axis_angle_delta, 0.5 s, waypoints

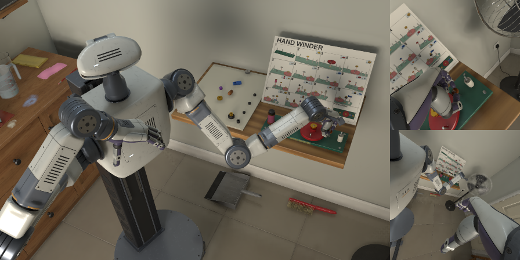R 299 -118 458, -1 0 -100, 18 98 0, 96, tips 15 -12 123, 21 106 124, 4 106 125, -13 107 122, -28 104 102. L 463 654 41, 9 4 -100, 1 -100 -4, 7, tips 18 -31 107, 18 -61 108, 6 -44 67, -10 -42 59, -22 -40 54. Base. Camera 935 -439 1186, -55 46 -70, 70 71 -9

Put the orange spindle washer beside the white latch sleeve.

right position: 0.0 0.0 0.0
left position: 0.0 0.0 -1.4; gripper: 0.4; thumb: 0.0 -0.1 -0.2; index: 0.0 0.3 -0.1; middle: 0.0 0.0 -0.1; ring: 0.0 0.0 0.0; little: 0.0 0.0 0.0
base: 0.0 0.0 0.0
